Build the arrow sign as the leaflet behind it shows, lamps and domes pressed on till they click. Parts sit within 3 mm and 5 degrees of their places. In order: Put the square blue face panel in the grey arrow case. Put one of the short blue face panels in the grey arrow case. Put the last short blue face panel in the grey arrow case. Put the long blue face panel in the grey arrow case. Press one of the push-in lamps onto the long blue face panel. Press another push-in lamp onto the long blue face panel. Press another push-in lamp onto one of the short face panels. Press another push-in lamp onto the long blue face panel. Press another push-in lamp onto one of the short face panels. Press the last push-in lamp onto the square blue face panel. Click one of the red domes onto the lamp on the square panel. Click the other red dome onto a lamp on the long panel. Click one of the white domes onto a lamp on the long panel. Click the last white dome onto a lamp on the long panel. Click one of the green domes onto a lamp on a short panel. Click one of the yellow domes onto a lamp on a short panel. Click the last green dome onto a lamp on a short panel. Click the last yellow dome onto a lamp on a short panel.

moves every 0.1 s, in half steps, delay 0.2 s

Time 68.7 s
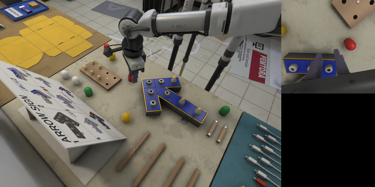C553 R489615357500600500462500593027e571536336

R398504535
R400514534
R409526531498500501500
R440538521
R469542510
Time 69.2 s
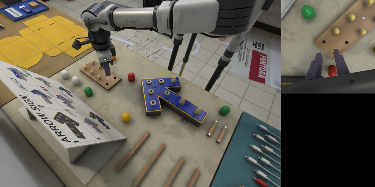C553 R459618367500600500462500593027e543541342

R490528502
hold
R500500500
hold
R500502500
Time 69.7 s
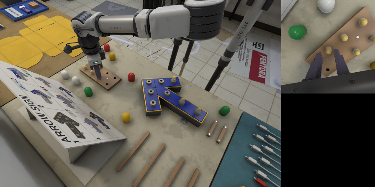C553 R455624369500600500462500593027e539545343

R500516500
R500532500
R500532500
R500524500
hold
